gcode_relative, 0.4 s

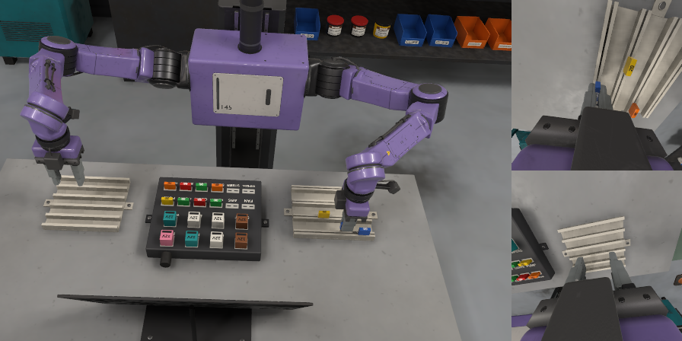R 481 -414 148, 0 0 -100, 2 -100 0, 46. L 506 272 58, 0 0 -100, -100 -2 0, 8. Base. Camera 1230 15 1030, -68 2 -74, -3 100 5

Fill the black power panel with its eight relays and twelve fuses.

T2 G91 G1 X-9.3 Y-51.9 Z35.8 A0.0 B0.0 C0.0 S0.0
